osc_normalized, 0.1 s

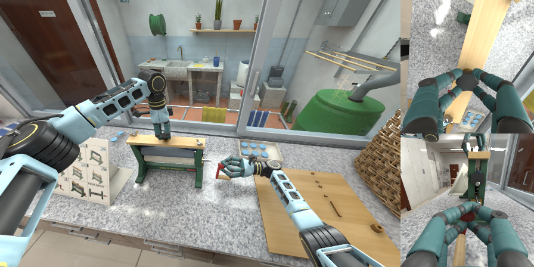R 517 -117 108, 10 100 0, 100 -10 1, 0, tips 20 3 127, 19 8 132, -19 5 129, -19 -6 129. L 571 144 264, -1 -1 -100, 98 19 -1, 16, tips 19 16 130, 19 -16 130, -19 -17 131, -19 18 130. Base. Camera 137 -1 633, 76 -1 -65, -2 -100 0

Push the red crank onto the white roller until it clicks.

[0.000, 0.000, 0.000, 0.000, 0.000, 0.000, 1.00, 0.000, 0.000, 0.000, 0.000, 0.000, 0.000, 0.000, 0.000, 0.000, 0.000, 0.000, 0.000, -0.001, 0.002, -0.004, 0.001, 0.000, -0.236, 0.98, 0.008, 0.072, 0.041, -0.009, -0.100, 0.097, -0.009, -0.109, 0.106, -0.006, 0.109, 0.109, 0.000, 0.000, 0.000]
